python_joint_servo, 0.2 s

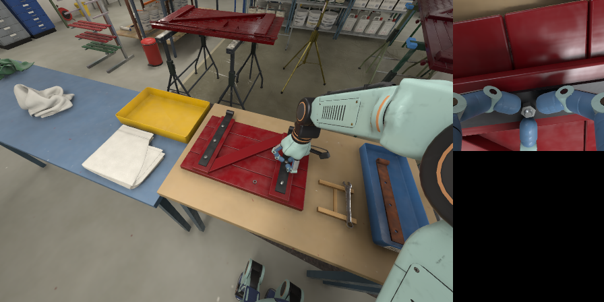R joints -23 21 99 -5 51 -122, 436 191 46, -1 0 -100, -85 53 1, 19, tips 0 -17 133, 16 8 132, -15 9 132. Torso joints 224. Base. Camera 40 244 582, 52 27 -81, 46 -89 0
arm.servo_j([-0.402, 0.374, 1.736, -0.081, 0.887, -2.130])
arm.gripper.move(0.019)
arm.move_thumb(0.000, -0.017, 0.133)
arm.move_index(0.016, 0.008, 0.132)
arm.move_middle(-0.015, 0.009, 0.132)
torso.move(0.224)
base.move(0.000, 0.000, 0.000)

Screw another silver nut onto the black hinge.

arm.servo_j([-0.402, 0.374, 1.736, -0.084, 0.888, -2.319])
arm.move_thumb(0.000, -0.017, 0.132)
arm.move_index(0.015, 0.008, 0.132)
arm.move_middle(-0.015, 0.009, 0.133)
